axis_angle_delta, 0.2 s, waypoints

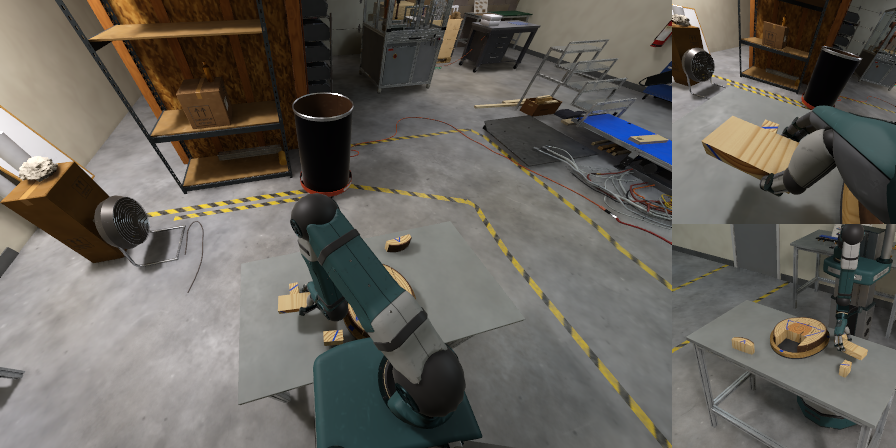R 388 239 104, -1 46 -89, 100 -1 -1, 54, tips 15 9 124, 21 78 125, 4 79 125. Base. Camera 17 164 976, 65 -8 -76, -12 -99 0

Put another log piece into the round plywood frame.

position: -0.2 0.0 2.8; rotation: 0.82 0.36 0.44 0.2; gripper: 3.9; thumb: 0.2 3.1 -0.6; index: -0.1 -2.0 -0.4; middle: 0.0 -1.1 -0.2
base: 0.0 0.0 0.0
